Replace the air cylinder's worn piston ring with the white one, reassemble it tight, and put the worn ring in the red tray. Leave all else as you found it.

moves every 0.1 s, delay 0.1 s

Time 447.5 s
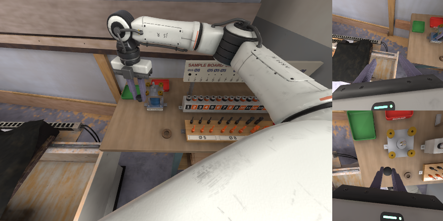C550 R474584342499600499597500476029e548525328 L389542279485587548595500530085e374524188 E474550

R523475536
R521477533
R515486525
R509495515
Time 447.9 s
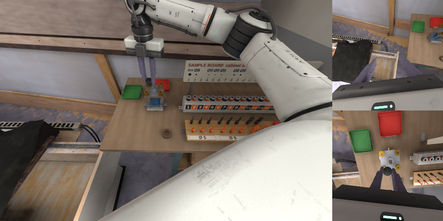C550 R483574357499600499597500476029e551521328 L389542279485587548595500530085e374524188 E474550

R504502507
R502505503
hold
R500502500
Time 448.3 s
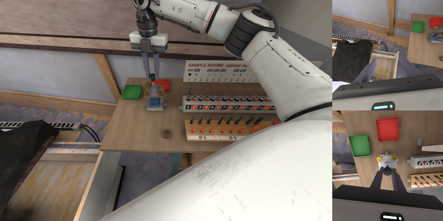C550 R485574360500600500597500476029e551522328 L389542279485587548595500530085e374524189 E474550

hold
hold
R500504500
R500507499
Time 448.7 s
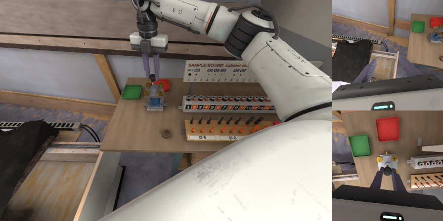C550 R485575360500600500597500476029e551522328 L389542279485587548595500530085e374524189 E474550

R500507499
R500506500
R500505500
R499505500
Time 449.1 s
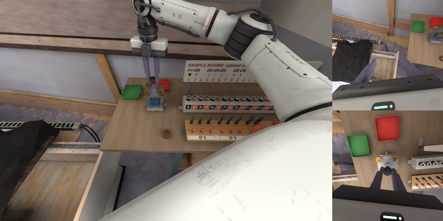C550 R485578360500600500597500476029e552524328 L389542279485587548595500530085e374524189 E474550

hold
R500501500
hold
hold
R500504500
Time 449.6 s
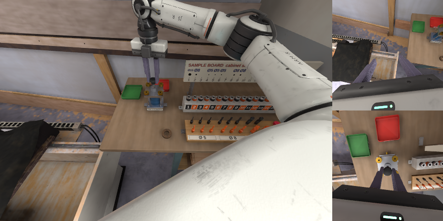C550 R485579360500600500597500476029e552524329 L389542279485587548595500530085e374524189 E474550

R500508500
R500510500
R500511500
R500515500
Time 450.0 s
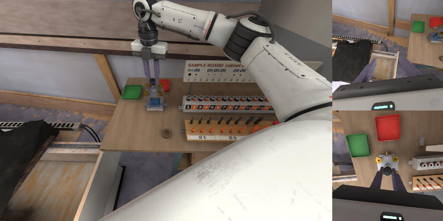C550 R484581360499600500597501476029e552525329 L389542279485586548595500530085e374524189 E474550

R500519500
R500523500
R500527500
hold
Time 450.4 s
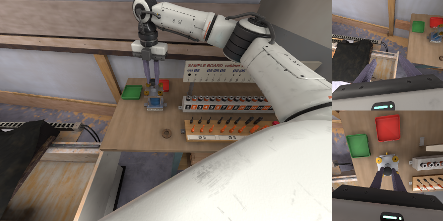C550 R484581361499600501597501476030e552525330 L389543279485586548595500530085e373525190 E474550

hold
R500519500
R500512500
R500504500
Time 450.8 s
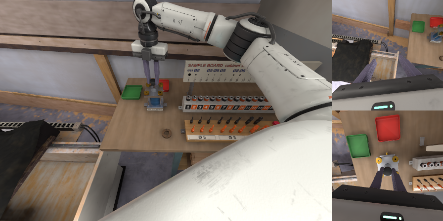C550 R484581361499600501597501476030e552525329 L389543279485587548595500530085e374525189 E474550

R500498500
R500496500
hold
hold
R500498499
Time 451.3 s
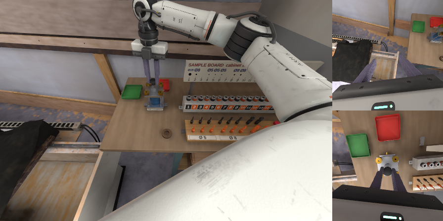C550 R485581360499600500597501476029e552525329 L389542279485587548595500530085e374524188 E474550

R500500499
hold
hold
R500500500500500499531
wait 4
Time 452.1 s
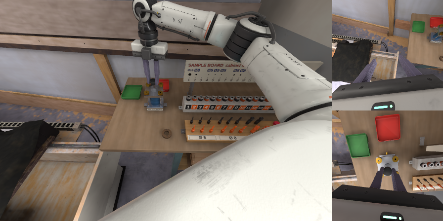C550 R484581360499600500597501476044e552525329 L389542279485587548595500530085e374524189 E474550

hold
hold
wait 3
R501501500
hold
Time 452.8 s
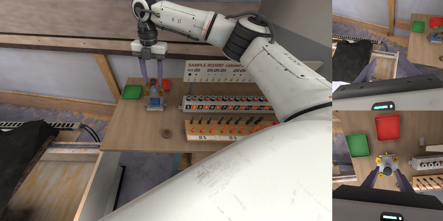C550 R484581360500600500597500476060e552525329 L389542279485587548595500530085e374524189 E474550

hold
hold
R500491499
R501483498500500500509
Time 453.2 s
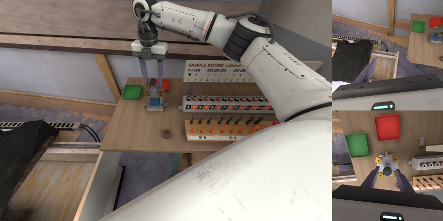C550 R485580360500600500597500476060e552524328 L389542279485587548595500530085e374524188 E474550

R502483493
R505490485500499500500
R510504471500498500500
R514518460500497500500
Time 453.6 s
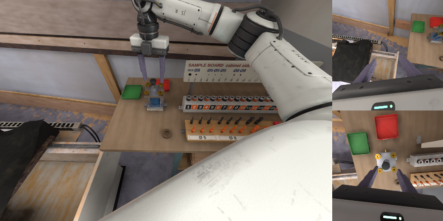C550 R487576353500600501597500477069e557523329 L389543279485587548595499530085e374524189 E474550

R516526454499497500500
R516527452499497500500
R516527451499496500500e523510498
R516527451499496500500e522507497
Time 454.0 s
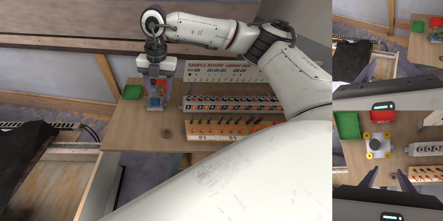C550 R494587332500600501598500482069e569528328 L389543279486587548595499530085e374524188 E474550

R516526453499497500500e518508497
R515525457499498499500e511511498
R511524468499498499500 Le500498499
R507525479499498500500
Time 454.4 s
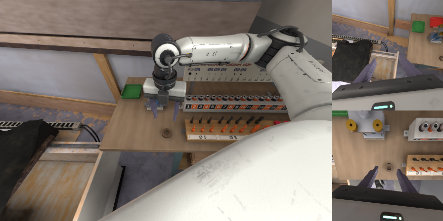C550 R501597315500600501599500486069e575531327 L389542279486587548595499530085e374524189 E474550

R503530490
R501535497
R500528500
R500518500
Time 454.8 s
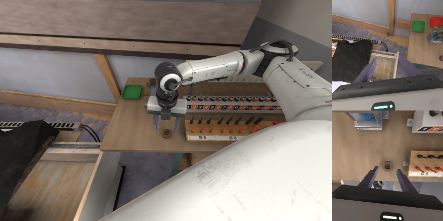C550 R502611312500600500599500487069e575538327 L389543279485587548595500530085e374524188 E474550

R500508500
hold
hold
R500500500
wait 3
R500506500
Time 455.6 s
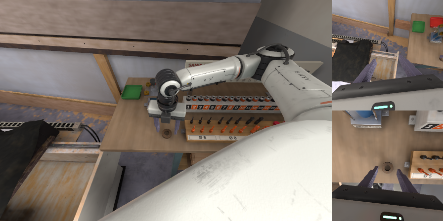C550 R502613312500600500599500487069e575539327 L389542279485587548595500530085e374524188 E474550

R500512501
R499515501
R500514500
R500511500
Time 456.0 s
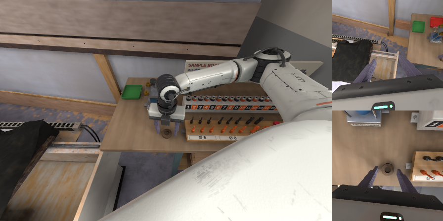C550 R502619312500600500599500487069e575542327 L389542279485587548595500530085e374524188 E474550

R500508500
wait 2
R500500500500500500460
R500500500500500500460
R500500500500500500460
